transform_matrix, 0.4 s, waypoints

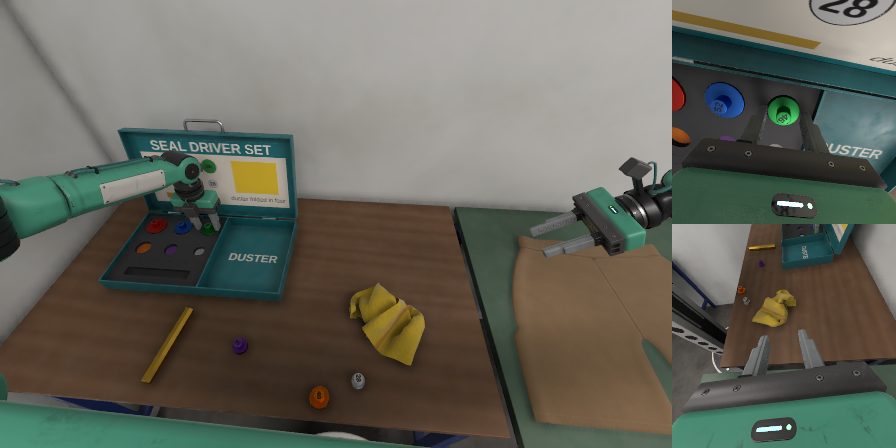R 516 -353 260, -8 82 -57, 100 9 0, 40. L 677 437 50, 0 0 -100, 1 -100 0, 47. Base. Head 5 47. Camera 135 7 682, 67 6 -74, 9 -100 0
right matrix: -0.055 0.996 -0.076 0.516 0.571 0.093 0.816 -0.353 0.819 0.001 -0.573 0.260; gripper: 0.040
left matrix: 1.000 0.010 -0.002 0.677 0.010 -1.000 -0.001 0.437 -0.002 0.001 -1.000 0.050; gripper: 0.047
base: 0.000 0.000 0.000
head: 0.090 0.822

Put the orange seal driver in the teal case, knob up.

right matrix: -0.055 0.996 -0.076 0.516 0.570 0.093 0.816 -0.353 0.819 0.002 -0.573 0.260
left matrix: 1.000 0.000 -0.001 0.638 0.000 -1.000 0.000 0.399 -0.001 0.000 -1.000 0.074
head: 0.091 0.823
